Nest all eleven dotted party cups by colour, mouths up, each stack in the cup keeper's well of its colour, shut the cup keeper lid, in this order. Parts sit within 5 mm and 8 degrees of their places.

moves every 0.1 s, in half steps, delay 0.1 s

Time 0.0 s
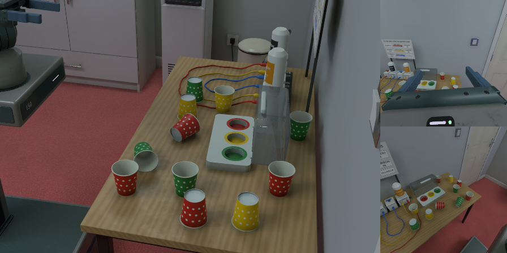C533 R419590517599507491492491401110e339533590

hold
R499496501497496503500
R497492503492490509500
R501504501486484514500
R507526498483478517500
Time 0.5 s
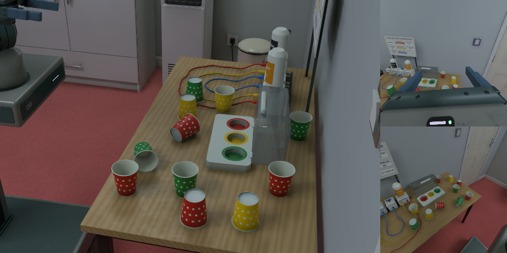C533 R419590518599513497499485401110e340533590

R514544494482474519500
R517548494481474520500
R514546497481476520500
R513546495481476520500
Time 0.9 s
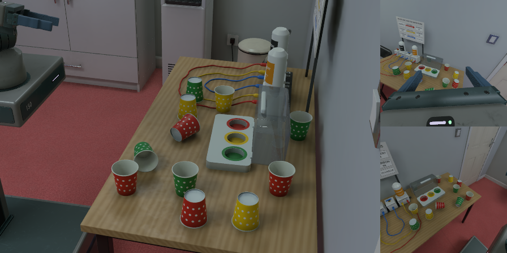C533 R422598517596525511518474405110e346532582

R514548494478476520500
R514548494478476520500
R513548495479476519500
R514548494479476519500
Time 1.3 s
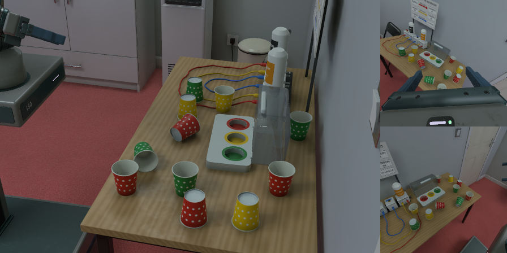C533 R425608516588541522538464415110e354532573

R514548491478476520500
R513548493478476520500
R514548494476476519500
R515548493476478519500
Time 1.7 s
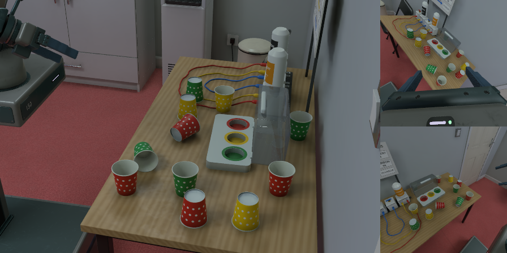C533 R428620515575559530560457433110e363533566

R513548493476478519500
R513548493475478518500
R514550491475478518500
R515550493475478518500
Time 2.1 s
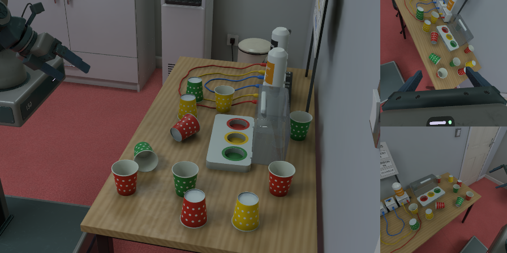C533 R431631513561573529576456452110e369534562

R515550493474480516500
R514550491472480515500
R514550491471480516500
R517550491471480516495
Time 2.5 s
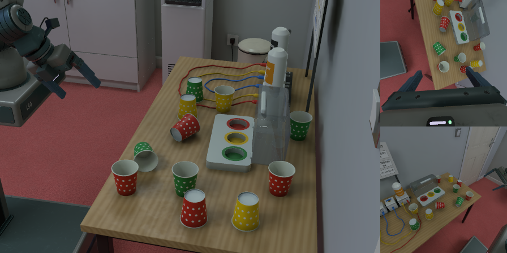C533 R434641512550584523585457471110e373536560

R517550491472480515500
R517550491472482515472
R515552490471482513500
R517552491469482512475
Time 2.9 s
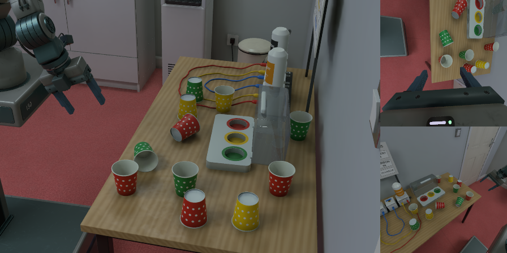C533 R438653510537593509593464495082e381538559

R518552492468482511500
R520552491468482511473
R518552490468484511500
R521554490466484509497
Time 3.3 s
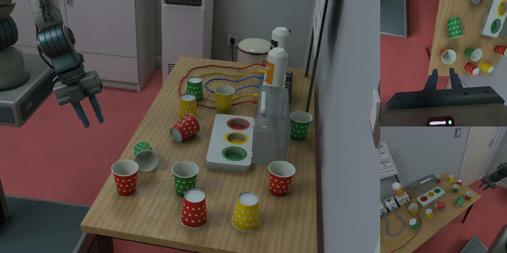C533 R441663508530595493595471513029e387540559

R521552490465484508500
R524552490466486506500
R522548491469488504500
R521540492476490502500
